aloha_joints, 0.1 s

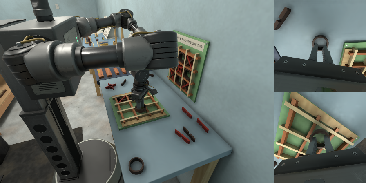R joints 96 13 -113 116 -68 -4 47, 432 -102 56, 0 0 -100, -58 -82 0, 24. L joints 98 28 -119 102 -64 2 -24, 526 229 51, 0 0 -100, -10 -100 0, 16. Torso joints 720. Base. Camera 335 -702 563, 11 83 -55, 99 -16 -3
[1.712, 0.497, -2.070, 1.774, -1.122, 0.030, -0.414, 0.15, 1.679, 0.223, -1.971, 2.026, -1.191, -0.076, 0.815, 0.22, 0.720, 0.000, 0.000, 0.000]

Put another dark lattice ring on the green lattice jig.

[1.674, 0.491, -2.079, 1.752, -1.100, 0.001, -0.428, 0.15, 1.662, 0.219, -1.979, 2.016, -1.186, -0.092, 0.808, 0.24, 0.720, 0.000, 0.000, 0.000]
